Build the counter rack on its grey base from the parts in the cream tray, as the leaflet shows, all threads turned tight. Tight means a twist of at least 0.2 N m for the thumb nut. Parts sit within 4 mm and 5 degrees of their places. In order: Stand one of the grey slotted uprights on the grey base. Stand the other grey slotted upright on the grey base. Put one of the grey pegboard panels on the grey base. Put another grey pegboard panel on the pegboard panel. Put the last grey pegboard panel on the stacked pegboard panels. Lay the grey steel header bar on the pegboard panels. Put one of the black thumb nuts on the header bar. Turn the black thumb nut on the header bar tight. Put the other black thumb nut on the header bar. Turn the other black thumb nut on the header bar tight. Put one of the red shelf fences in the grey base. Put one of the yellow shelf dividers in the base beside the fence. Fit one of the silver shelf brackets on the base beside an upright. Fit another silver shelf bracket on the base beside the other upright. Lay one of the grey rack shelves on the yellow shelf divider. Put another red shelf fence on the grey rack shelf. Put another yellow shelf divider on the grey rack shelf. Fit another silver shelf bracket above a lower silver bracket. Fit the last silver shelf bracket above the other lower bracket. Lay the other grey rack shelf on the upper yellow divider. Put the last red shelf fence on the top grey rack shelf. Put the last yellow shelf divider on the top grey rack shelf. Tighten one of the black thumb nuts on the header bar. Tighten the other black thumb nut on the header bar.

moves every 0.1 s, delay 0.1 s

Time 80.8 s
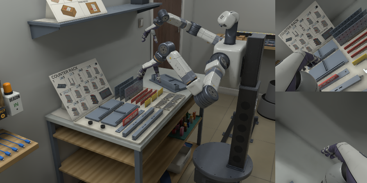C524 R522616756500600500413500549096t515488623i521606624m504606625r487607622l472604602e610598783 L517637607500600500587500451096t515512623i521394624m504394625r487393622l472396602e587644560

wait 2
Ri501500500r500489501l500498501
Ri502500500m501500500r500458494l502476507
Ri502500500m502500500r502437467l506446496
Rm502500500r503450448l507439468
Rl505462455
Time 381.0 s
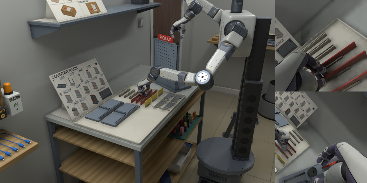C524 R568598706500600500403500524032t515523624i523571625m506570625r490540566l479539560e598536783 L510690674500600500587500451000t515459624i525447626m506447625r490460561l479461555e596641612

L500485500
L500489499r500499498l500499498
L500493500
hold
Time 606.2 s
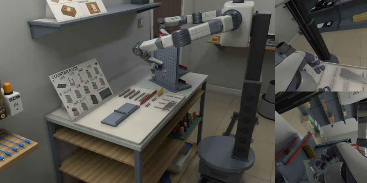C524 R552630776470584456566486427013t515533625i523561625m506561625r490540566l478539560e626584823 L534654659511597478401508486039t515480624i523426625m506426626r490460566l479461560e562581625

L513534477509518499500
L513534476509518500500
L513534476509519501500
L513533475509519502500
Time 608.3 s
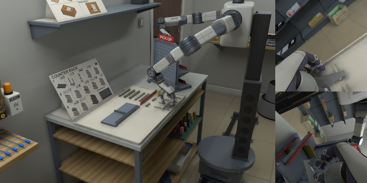C524 R552630777470585456566486427013t515533625i523561625m506561625r490540566l478539560e626584823 L546690636500600500413500550039t515480624i523426625m506426626r490460566l479461560e571590611

L500509499
L500506500
L500503500
Lm500499500
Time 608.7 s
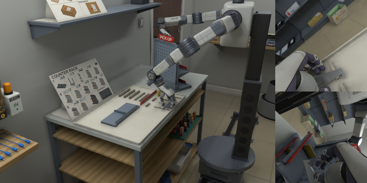C524 R552630777470585456566486427013t515533625i523561625m506561625r490540566l478539560e626584823 L546694636500600500413500550039t515480624i523426625m506427625r490460566l479461560e571592613

hold
hold
Lt500496500i500504500m500505500
hold
Li500504500m500505500
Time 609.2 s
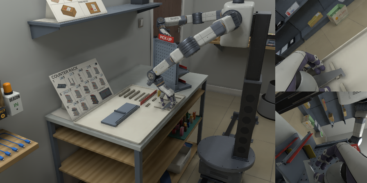C524 R552630777469584456566486427013t515533625i523561625m506561625r490540566l478539560e626584823 L546694636500600500413500550036t515479624i523428625m506429625r490460566l479461560e571592613

Lt500496500i500505500m500505500
Lt500496500m500505500
Lt500496500i500505500m500505500
Lt500499500i500505500m500500499
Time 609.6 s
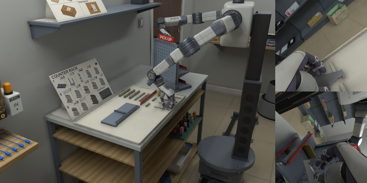C524 R552630777469584456566486427013t515533625i523561625m506561625r490540566l478539560e626584823 L546694636500600500413500550029t515477625i523433625m506434625r490460566l479461560e571592613

Li500505500m500499500
Li500505500
Li500505500
Li500505500
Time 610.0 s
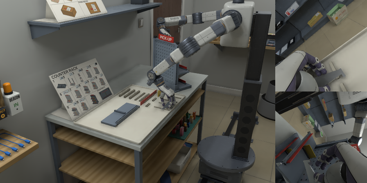C524 R552630777469584456566486427013t515533625i523561625m506561625r490540566l478539560e626584823 L546694636500600500413500550026t515477625i524438626m506434625r490460566l479461560e571592613

Li500506500
Lt500495499i500502499m500502499
Lt501488498i499504498m500505498r500500498l500500498
Lt502482496i499507497m499508497r500500497
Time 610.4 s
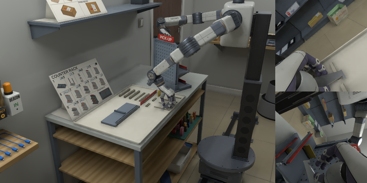C524 R552630777469584456566486427013t515533625i523561625m506561625r490540566l478539560e626584823 L546694636500600500413500549024t515477624i524441626m506435625r490460566l479461560e571592613

Lt502481495i498509497l501500497
Lm500508498r500500497
Li498510497r500500497l501499497
Lr500500497
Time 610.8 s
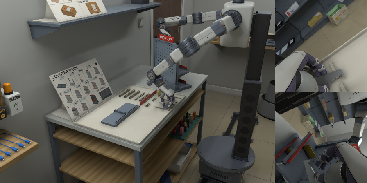C524 R552630777469584456566486427013t515533625i523561625m506561625r490540566l478539560e626584823 L546694636500600500413500550021t515475624i523441625m506436625r490460563l479461556e571592613

Lm499507497r500500497l500500498
Lr500500497l500500498
hold
L500499500r500499497l500499498
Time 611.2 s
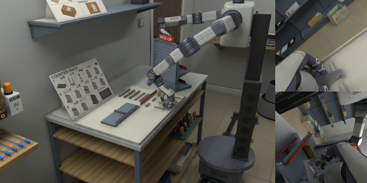C524 R552630777469584456566486427013t515533625i523561625m506561625r490540566l478539560e626584823 L546694636500600500413500550021t515475624i524441625m506436625r491460559l479460553e571592613

L500496500
L500490500t502485496i499508497m500506498
L500485500t501488497i499507497m500505498r499499499l500499499
L500485500
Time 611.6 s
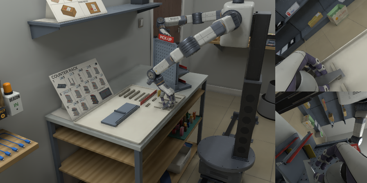C524 R551630776470585456566486427013t515533625i523561625m506561625r490540566l478539560e626584823 L546691636500600500413500550021t515475624i524441626m506436625r491459557l479459552e571591612

L500490500r499499499
L500495501t501487497r500499499
hold
hold
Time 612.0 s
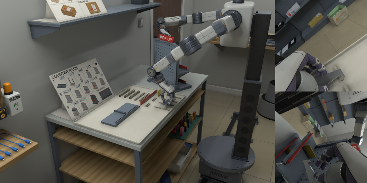C524 R552630777470584456566486427013t515533625i523561625m506561625r490540566l478539560e626584823 L546688636500600500413500550022t515475624i524441625m506436625r490458556l478458551e572589610

hold
R500500500 Ll501501502
hold
hold
Ll501501501
hold
Ll501501501
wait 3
R502498498501500500500t500498500i500502500m500502500 L500497501499498500500
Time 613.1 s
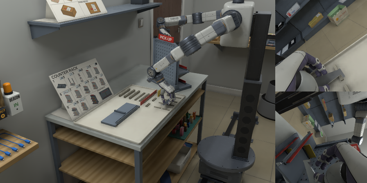C524 R551630777470584456566486427013t515533625i523561625m506561625r490540566l478539560e626584823 L546688636500600500413500550022t515475624i524441625m506436625r490457556l479461553e572589610

R504495496502501501500 L500494504499495500500
R507489493504501501500 L501488508498491501500
R510484490506502502500 L501482512497487501500
R513479487508502502500 L502477515495484501500
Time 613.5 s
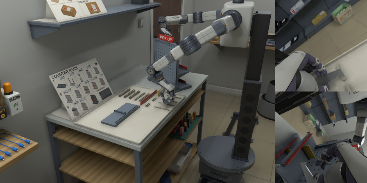C524 R553627775468586460566489426016t515531625i523563625m506563625r490540566l478539560e627583825 L546685638499600498409500542022t515475624i524441625m506436625r490457556l479461553e572589610

R515478485509503502500 L501474517494481501500
R515476484509502502500e508479510 L502473518494480501500e497489500
R514478483508502502500e505479507 L501473518494480501500
R513478483509502502500 L501472518494480501500
